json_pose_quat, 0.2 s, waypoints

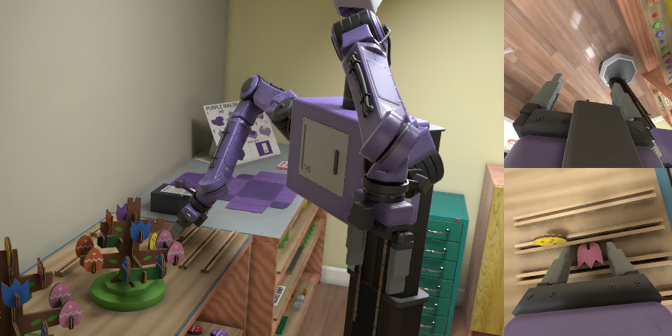R 313 -505 827, 44 -39 -81, -66 -75 0, 68. L 333 483 1149, 0 0 -100, 0 -100 0, 94. Base. Camera 922 1194 1560, -44 -86 -27, -90 44 6
{"right": {"position": [0.313, -0.505, 0.827], "rotation": [0.108, 0.890, -0.335, 0.290], "gripper": 0.068}, "left": {"position": [0.333, 0.483, 1.149], "rotation": [0.000, -1.000, 0.000, 0.000], "gripper": 0.094}, "base": [0.000, 0.000, 0.000]}

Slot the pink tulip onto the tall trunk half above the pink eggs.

{"right": {"position": [0.313, -0.505, 0.818], "rotation": [0.105, 0.892, -0.333, 0.288]}, "left": {"position": [0.334, 0.483, 1.150]}}
